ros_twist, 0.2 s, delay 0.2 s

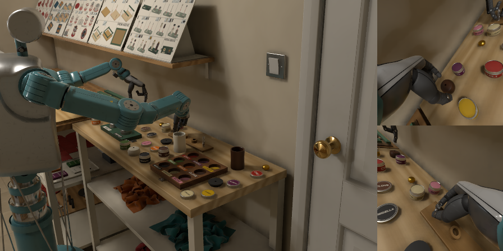R 657 -151 32, -17 35 -92, 90 44 0, 1, tips 15 35 125, 16 58 126, 7 43 74. L 664 241 85, -6 -14 -99, -90 43 0, 35, tips 14 -13 124, 15 -81 126, 6 -44 74. Base. Camera -211 -1596 656, 51 79 -34, 83 -55 -4

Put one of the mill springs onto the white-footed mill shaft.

right_twist: {linear: {x: 0.000, y: 0.000, z: 0.059}, angular: {x: 0.00, y: 0.00, z: 0.00}}
right_gripper: {position: 0.000}
right_thumb: {thumb_x: 0.000, thumb_y: 0.005, thumb_z: -0.001}
right_index: {index_x: 0.000, index_y: 0.000, index_z: 0.000}
right_middle: {middle_x: 0.000, middle_y: 0.001, middle_z: -0.009}
left_twist: {linear: {x: 0.000, y: 0.000, z: 0.000}, angular: {x: 0.00, y: 0.00, z: 0.00}}
left_gripper: {position: 0.035}
left_thumb: {thumb_x: 0.000, thumb_y: 0.000, thumb_z: 0.000}
left_index: {index_x: 0.000, index_y: 0.000, index_z: 0.000}
left_middle: {middle_x: 0.000, middle_y: 0.000, middle_z: 0.000}
cmd_vel: {linear: {x: 0.000, y: 0.000}, angular: {z: 0.00}}
